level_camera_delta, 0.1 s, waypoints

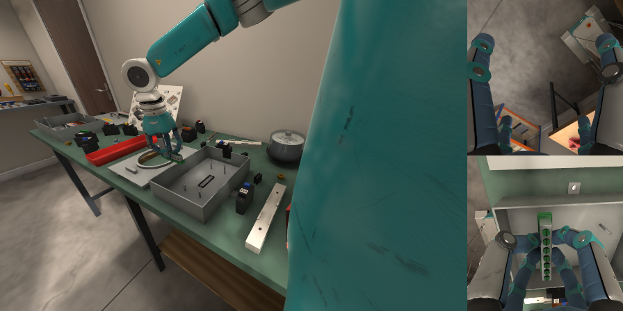R -199 232 419, 5 100 6, 97 -6 23, 13, tips 0 -11 121, 15 0 122, 0 15 122, -13 0 122. L -470 -80 -70, 0 100 0, 50 0 87, 126, tips 0 73 123, 73 0 123, 0 -73 123, -73 0 123. Base. Head -60 30. Camera 367, 0 50 87, 100 0 0

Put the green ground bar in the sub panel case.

R501500500500501500487t500534469i455501445m500454444r543500439 L500499499500500500500 B527500500 E504500
